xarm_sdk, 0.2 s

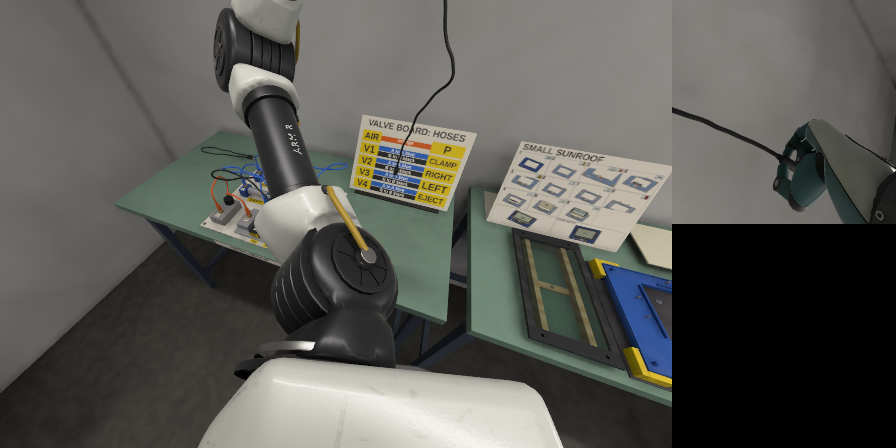R -127 -634 824, -69 -71 13, 72 -66 20, 1, tips 18 36 106, 19 57 107, 7 45 63, -10 43 55, -22 42 50. Base. Head -85 49. Camera -3 -84 680, 6 -65 -76, -100 -9 0
arm.set_servo_cartesian([-127.1, -634.0, 824.3, 57.0, 75.9, -76.1])
arm.set_gripper_position(7)
arm.move_thumb(17.9, 35.5, 105.6)
arm.move_index(18.6, 57.3, 106.6)
arm.move_middle(6.8, 45.2, 62.9)
arm.move_ring(-10.1, 43.3, 55.4)
arm.move_little(-21.9, 41.9, 50.4)
base.move(0.0, 0.0, 0.0)
head.move(-84.9, 48.9)

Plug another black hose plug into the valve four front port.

arm.set_servo_cartesian([-127.9, -634.2, 824.7, 57.1, 75.9, -76.0])
arm.set_gripper_position(0)
arm.move_thumb(20.6, 55.0, 93.1)
arm.move_index(23.0, 38.2, 94.2)
arm.move_middle(6.8, 44.5, 62.5)
arm.move_ring(-10.3, 43.6, 55.2)
arm.move_little(-21.5, 41.9, 50.4)
base.move(-0.1, 0.0, 0.0)
